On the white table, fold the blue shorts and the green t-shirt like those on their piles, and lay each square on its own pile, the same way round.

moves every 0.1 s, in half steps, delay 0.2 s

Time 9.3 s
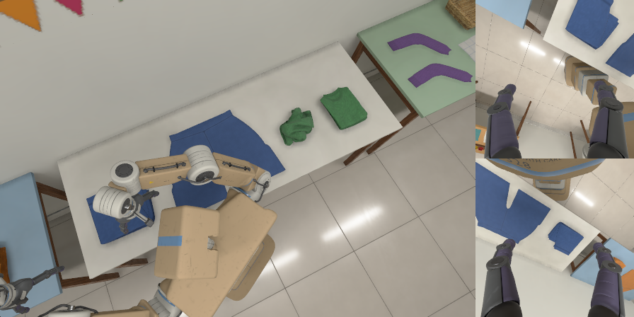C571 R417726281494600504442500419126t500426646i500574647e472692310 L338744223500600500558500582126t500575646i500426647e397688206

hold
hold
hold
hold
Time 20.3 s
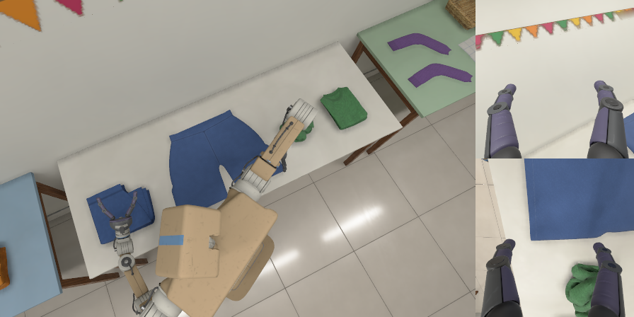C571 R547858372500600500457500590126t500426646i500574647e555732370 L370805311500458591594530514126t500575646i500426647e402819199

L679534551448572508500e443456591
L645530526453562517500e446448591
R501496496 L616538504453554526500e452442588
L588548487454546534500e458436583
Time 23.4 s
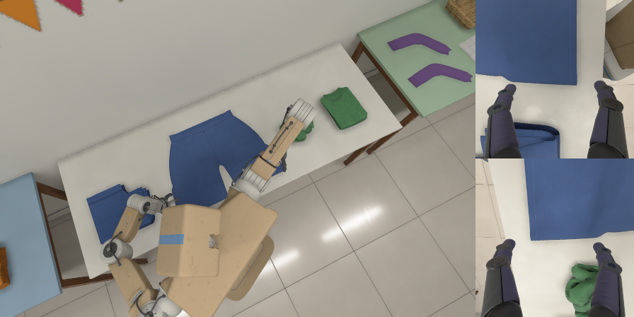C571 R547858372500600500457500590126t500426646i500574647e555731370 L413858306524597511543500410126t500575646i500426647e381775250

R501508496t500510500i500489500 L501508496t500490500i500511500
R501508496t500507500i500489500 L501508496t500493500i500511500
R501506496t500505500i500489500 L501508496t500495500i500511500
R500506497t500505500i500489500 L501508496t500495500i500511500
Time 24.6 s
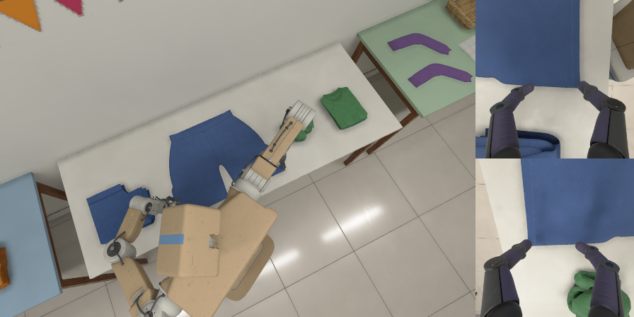C571 R547865371500600500457500590071t500455646i500542647e555738372 L413864306524597511543500410071t500545646i500458647e383778250

R501508496i500504500 L501508496i500496500
R501508496t500501500 L500508497
R501506498 L500508497
R501506498 L501508496t500499500
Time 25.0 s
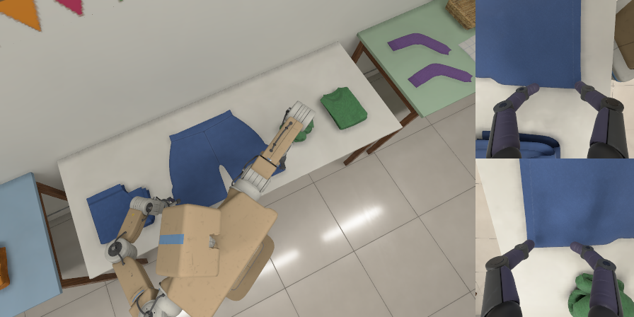C571 R547867371500600500457500590062t500458646i500536646e555740372 L413867306524597511543500410061t500542646i500464646e384779250

R500506497 L501508496
R501504496
hold
hold
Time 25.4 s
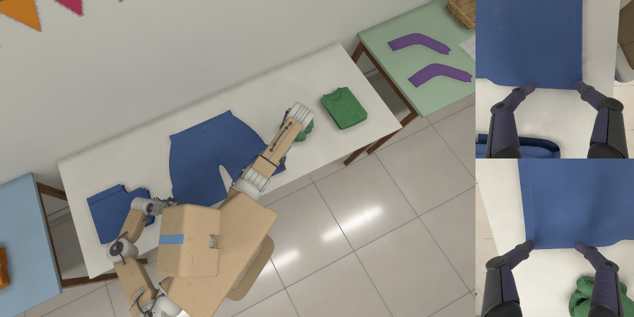C571 R547869371500600500457500590065t500459646i500541647e555743373 L413869306524597511543500410066t500542646i500459647e385781250

hold
L500498497
R500500497 L500500497
L503502497
R500500497
R500500497 L501500498
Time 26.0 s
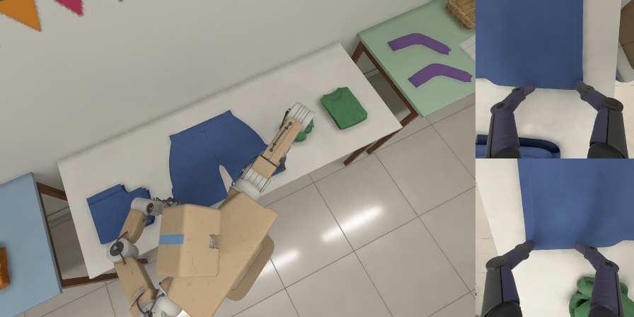C571 R547869371500600500457500590065t500459646i500541647e555743373 L413869306524597511543500410066t500541646i500459647e385781250

R500502497 L501502498
R501502498 L503502497
R501500498 L503502497
R500500497 L501502498
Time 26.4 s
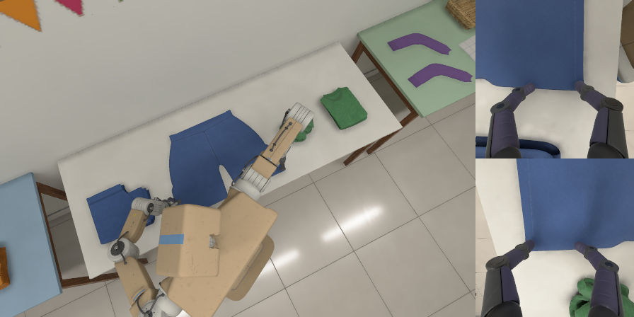C571 R547870371500600500457500590065t500459646i500541647e555744373 L414870306524597511543500410066t500541646i500459647e385781250

R500500497 L501502498
R500500497 L501502496
R500500497 L501502496
R500502497
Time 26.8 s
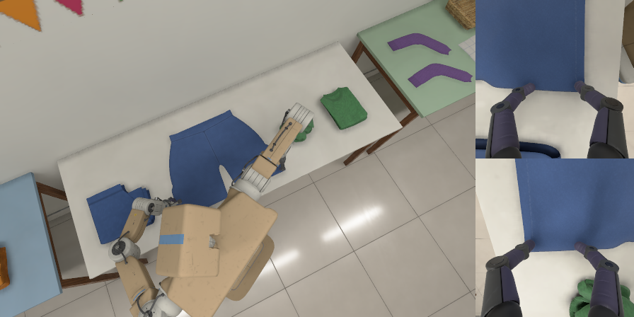C571 R547871371500600500457500590065t500459646i500541647e555745373 L414871306524597511543500410066t500541646i500459647e386782250

R501502498 L501500498
R501500498 L503502497
R500500497 L503502497
R500500497 L500500497
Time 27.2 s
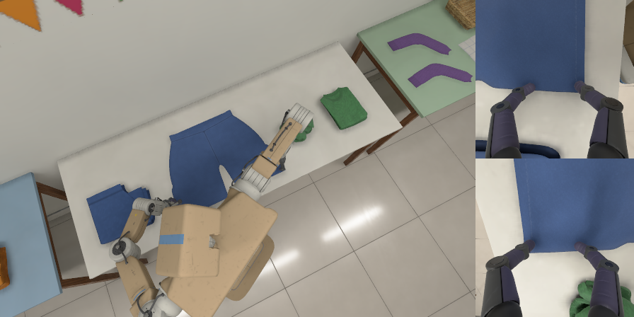C571 R547872371500600500457500590065t500459646i500541647e555746373 L414872306524597511543500410066t500541646i500459647e386782250

hold
hold
L501498498
R500498497 L501500498
R500500497
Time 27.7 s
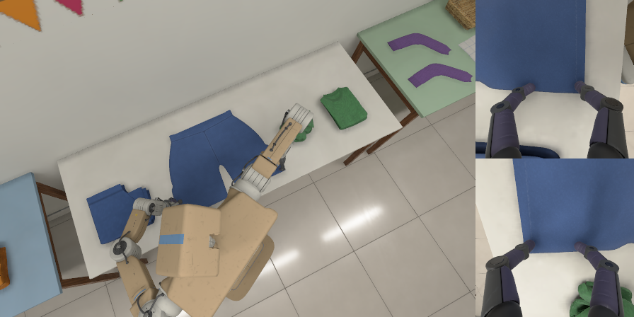C571 R547872371500600500457500590065t500459646i500541647e555746373 L414873306524597511543500410066t500541646i500459647e387783250

R501502498 L503500497
L503502497
R501500496 L501502498
R501500496 L501502498
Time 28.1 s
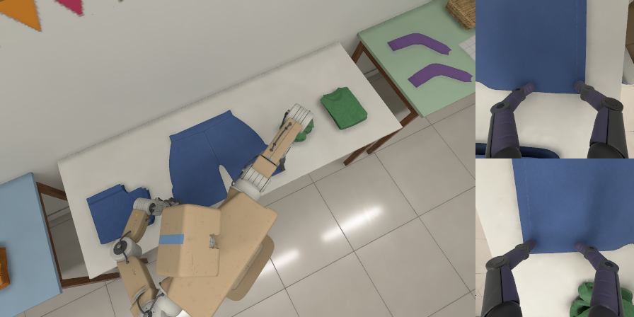C571 R547873371500600500457500590065t500459646i500541647e555747373 L414873306524597511543500410066t500541646i500459647e387783251

R500502497
hold
R500502497 L503502497
Rt500499500 Lt500500499
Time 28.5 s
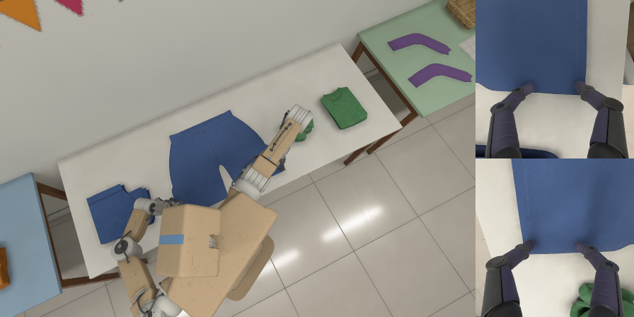C571 R547874371500600500457500590065t500459646i500541647e555747373 L414874306524597511543500410066t500542646i500459647e388783251

R500500497
hold
hold
hold
Lt500500501
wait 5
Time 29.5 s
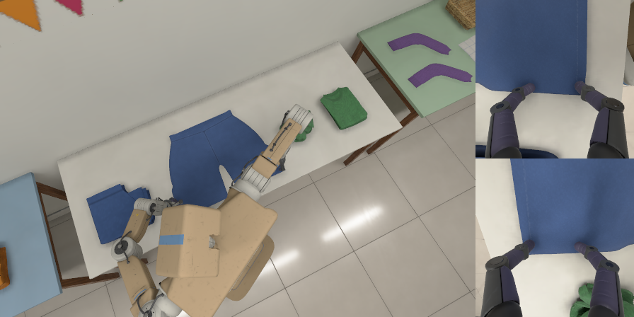C571 R547874371500600500457500590066t500459646i500541646e555748373 L414874306524597511543500410066t500542646i500459646e388783251

hold
R502502494 L502502494
R505502488i500501501 L505502488
R507500483 L507502483i500500501
R510500480 L509502481
R509502478t500498501i500498501 L509502478
R507502480 L509502478i500502500
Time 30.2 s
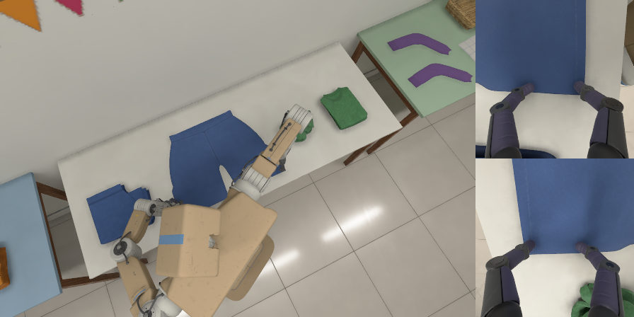C571 R548874370500600500457500590066t500460646i500543647e555747373 L415874305524596511543500410066t500541646i500458647e387784250

R510500480t500497501i500497501 L507502480
R510502480t500497500i500496500 L507502480t500503501i500503500
R510502480t500497500i500496500 L509502481
R509502478t500499500i500498500 L509502481t500503500i500503500
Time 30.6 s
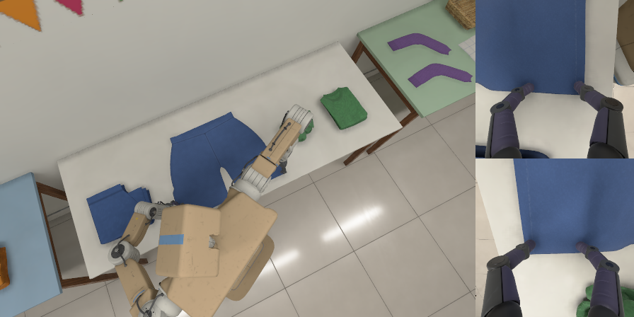C571 R549874366500600500457499590067t500460646i500543647e555748373 L417874302524596511543500410066t500540646i500458647e385785247

R509500478t500505499i500494499 L507502480
R507500480t500509499i500489499 L507502480
R509502481 L507502480
R509500481 L509502478
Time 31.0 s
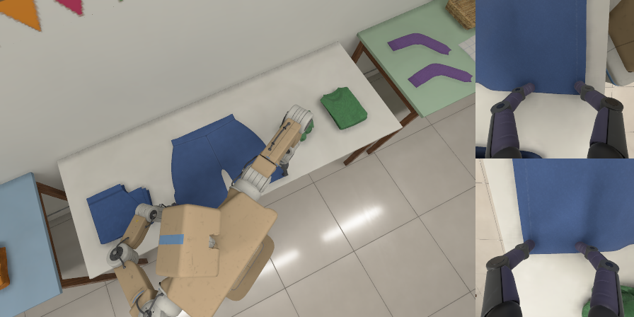C571 R551874363500600500457500590066t500459646i500542647e555748373 L418874299524596511543500410066t500541646i500459647e383786245

R509500481t500504500 L507502480
R507502480 L507502480
R507500480 L507502480499500502500
R509500481i500498500 L507504480i500502499
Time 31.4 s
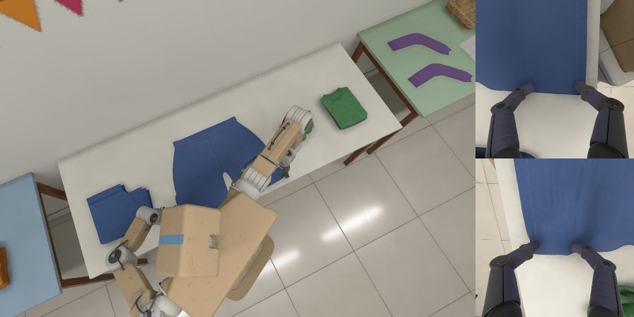C571 R552874360500600500457500590050t500468645i500534646e555749373 L420874296524596512543500410066t500542646i500459647e382787242

R508502485 L506504484
R504500490
Rt500499501
Ri500499501 L502502494i500501500
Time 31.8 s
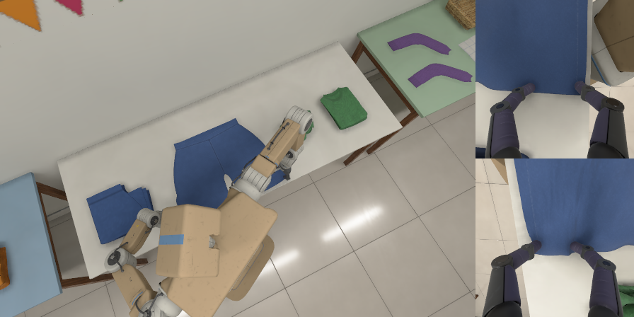C571 R554874357500600500457500590047t500470645i500534646e556750373 L421874293523597511543500410066t500542646i500459646e381788241

hold
Li500501501
hold
R500492497
R501478496 Lt500501501
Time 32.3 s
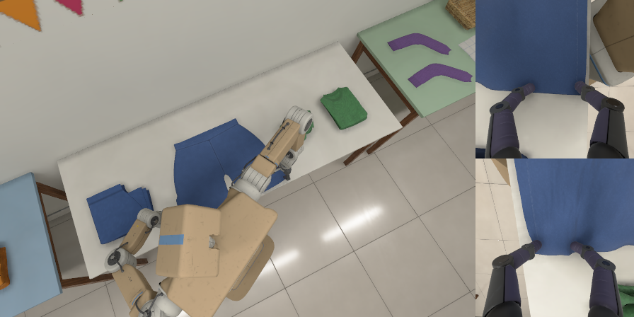C571 R554874357500600500457500590047t500470646i500534647e556749373 L421874292523597511543500410066t500542646i500459646e381788241

R501466496i500498500
R501460496t500490500i500507500
R487462499t500489500i500508500
R457472507500502503500
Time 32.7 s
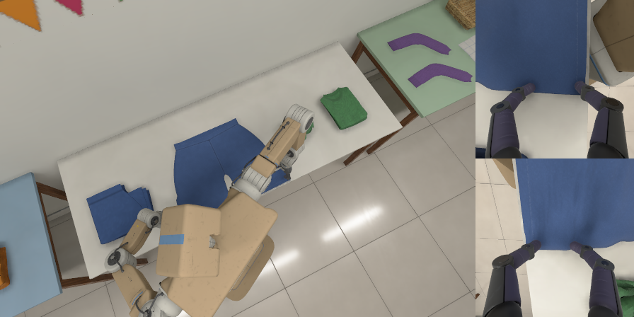C571 R554869357500600500457500590047t500469646i500533647e555746373 L421874292523597511543500410066t500542646i500459647e381788241

R430480513499504504500 Lt500501500
R419482514499506504500
R419484514499506504500
R417484515499504504500
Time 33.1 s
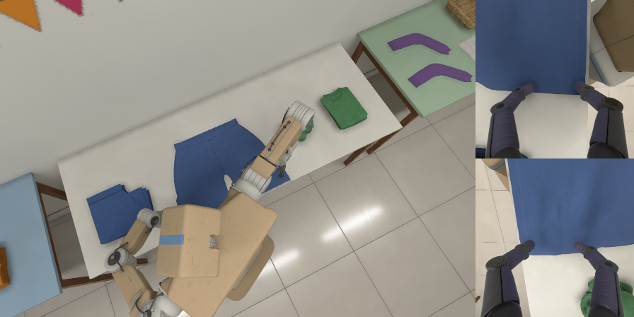C571 R543864359498600499458500591065t500459646i500541647e555739373 L421874292523597511543500410066t500542646i500459647e381788241

R419484514499504504500
R419484514496504505500 Lt500501500
R419484514497504503500
R419484514499504504500
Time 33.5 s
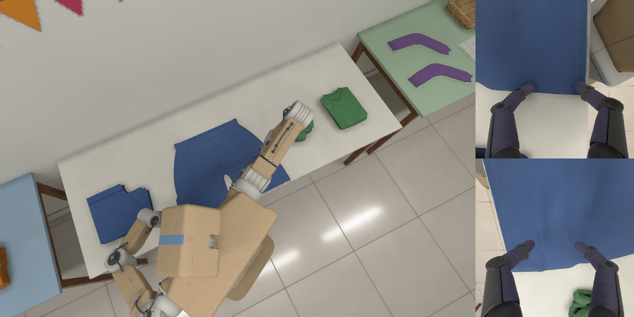C571 R525861362495600498462499592065t500459646i500541647e554740373 L421874292523597511543500410066t500542646i500459647e381788241

R419484514499504504500
R419484514499506504500
R419482514499506504500
R419482514499504504500
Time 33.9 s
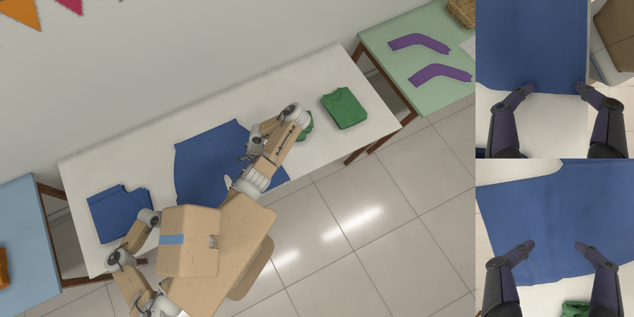C571 R507858366492600497465500594065t500459646i500541647e552748375 L421874293523597511543500410066t500542646i500459647e381788241

R419484514499504504500
R421484513499504504500 Li500500501
R420488515500504503500
R416496517500504503500e431562514 Lt500500499
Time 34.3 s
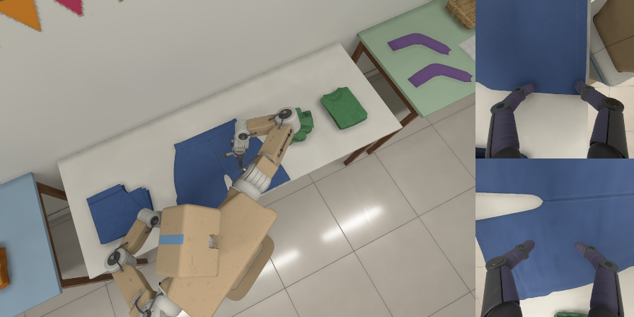C571 R489854369488599496468500595065t500459646i500541647e547762378 L421874293523597511543500410066t500542646i500459647e381788241

R413504517499504504500e427542516 Lt500500499i500501500
R413506517499504504500e424524516 Lt500501500i500500499
R416506517500504503500e423512515 Lt500500501
R415506518500504503500e423508512
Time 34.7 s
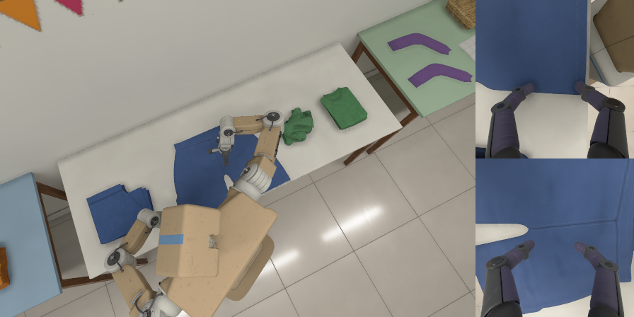C571 R471855373485599495471500596065t500459646i500541647e534774381 L421874293523597511543500410066t500542645i500459647e381788241

R416504519502504504500e425512506 Li500500501
R415504518500504506500e428516500
R416506517500504506500
R415506518502504504500
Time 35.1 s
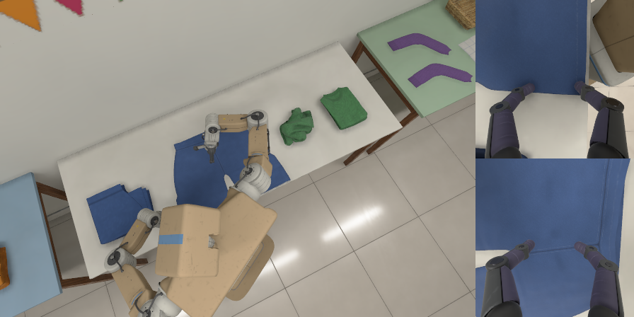C571 R452856378483598495474500597065t500459646i500541647e517776383 L421874292523597511543500410066t500541646i500459646e381788241

R415506518502504504500
R415504518500504506500
R415504518500506506500
R418506518500506506500
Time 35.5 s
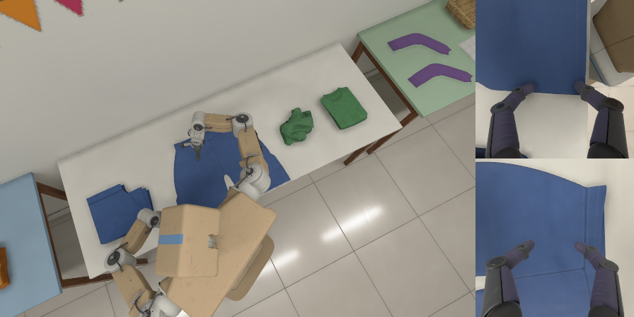C571 R433859382480598495477500597065t500459646i500541647e501779382 L421874292523597511543500410066t500542646i500459647e381788241

R415506518
R416506517502504504500
R426512515502504504500
R459526507
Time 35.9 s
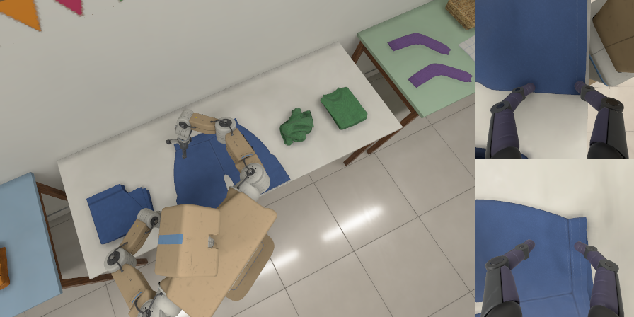C571 R414860387477597494480501598065t500459646i500541647e483778376 L421874292523597511543500410066t500542646i500459647e381788241

R487528502
R500516500
R504502498
hold
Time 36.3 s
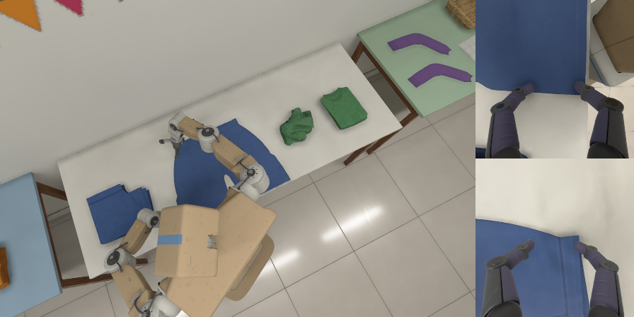C571 R406866389475597495481500598065t500459646i500541647e465777365 L421874292523597511543500410066t500541646i500459647e381788241

hold
hold
R504506493
R505514494
